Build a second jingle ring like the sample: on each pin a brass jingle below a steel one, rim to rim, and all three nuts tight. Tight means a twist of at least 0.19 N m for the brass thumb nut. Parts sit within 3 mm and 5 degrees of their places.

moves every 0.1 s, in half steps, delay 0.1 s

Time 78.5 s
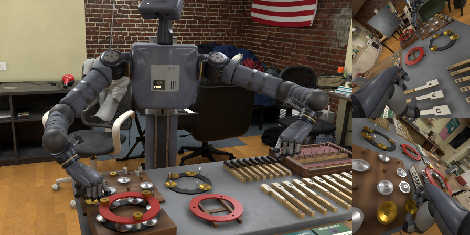C516 R438641503503600499595497470023t516520606i517572608m506543573r490540566l479539559e392595583 L594613534500600500582500557031t516485607i516421608m506456574r491460566l479461559e618574623

Rt500503500m500500497r500500497
R500498500t500503499m500500497r500500497l501501497
R500496500m500500497r500500497
Ri501495499m500500497r500500497l500500498
Rm500500497r500500497l500500498
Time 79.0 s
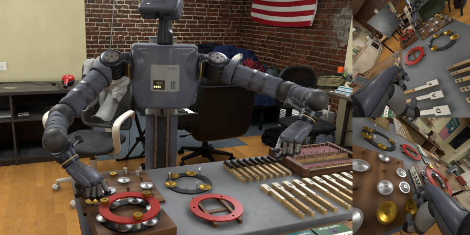C516 R438640503503600499595497470023t516520607i517573608m506543568r490540561l479540555e392595583 L594613534500600500582500557031t516485607i516421608m506456574r491460566l479461559e618574623

hold
R500498500t500503499m500500497r500501498l500501498
hold
hold
R500486500m500501499r499501499l500501499
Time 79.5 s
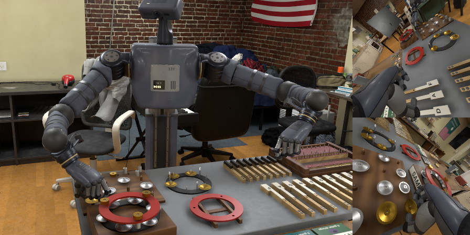C516 R438640503503600499595497470023t516520607i517572608m506543564r490540558l479541552e392595583 L594613534500600500582500557031t516485607i516421608m506456574r491460566l479461559e618574623

R503470503
R516458508500506500500
R534454514501512502500r500502499
R560464525501520502500
R582478535503528501500
